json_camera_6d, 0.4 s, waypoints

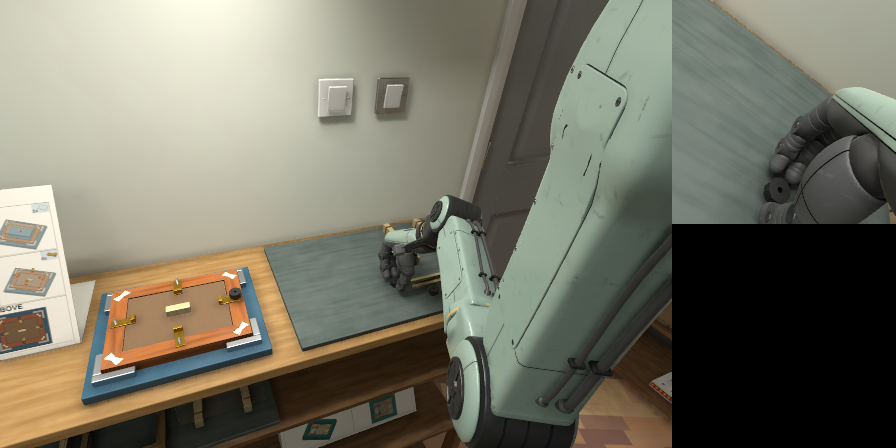R 139 126 864, -5 85 52, -33 -51 79, 29, tips 20 32 148, 31 80 150, 8 80 150, -13 49 80. Base. Camera 588, 5 -85 -52
{"arm": {"position": [0.139, 0.126, 0.864], "rotation": [-0.942, 0.132, -0.307, -0.330, -0.509, 0.795], "gripper": 0.029, "thumb": [0.020, 0.032, 0.148], "index": [0.031, 0.080, 0.150], "middle": [0.008, 0.080, 0.150], "ring": [-0.013, 0.049, 0.080]}, "base": [0.000, 0.000, 0.000]}

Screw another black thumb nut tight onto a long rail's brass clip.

{"arm": {"position": [0.138, 0.126, 0.864], "rotation": [-0.942, 0.132, -0.307, -0.330, -0.509, 0.795], "gripper": 0.021, "thumb": [0.020, 0.036, 0.148], "index": [0.031, 0.076, 0.150], "middle": [0.008, 0.075, 0.150], "ring": [-0.013, 0.048, 0.079]}, "base": [0.000, 0.000, 0.000]}
